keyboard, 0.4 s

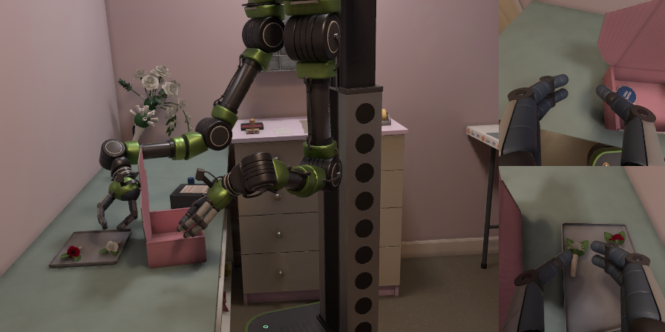R -415 540 1359, -19 64 -74, -97 -25 3, 26, tips 0 -22 145, 12 21 146, -12 21 146. L -180 473 1163, -78 62 -13, -16 0 99, 40, tips 0 29 145, 12 -27 147, -12 -27 147. Base. Camera 614, -1 27 96, 100 5 0

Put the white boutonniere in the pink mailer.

R> a1 f17 s4 e1 l3 x1
